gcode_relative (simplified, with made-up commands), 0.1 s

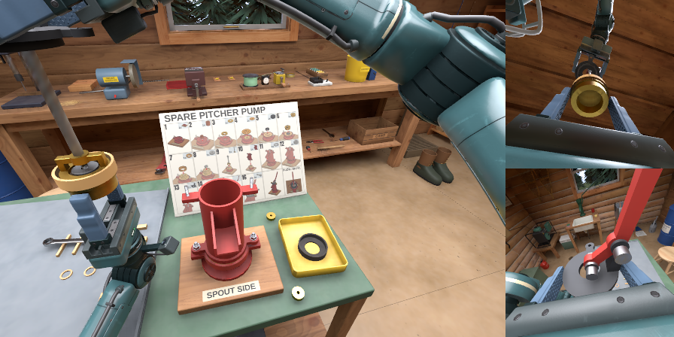R 412 157 489, -10 92 -38, 99 10 -2, 92. L 419 155 299, 1 0 100, 100 -2 -1, 69. Base. Head -11 34. Camera 117 -17 507, 81 -16 -57, -20 -98 0

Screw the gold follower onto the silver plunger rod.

T1 G91 G1 X0.0 Y0.1 Z1.1 A0.0 B0.0 C0.0 S82.9
T2 G91 G1 X0.4 Y0.0 Z0.1 A0.0 B0.1 C-3.0 S79.3
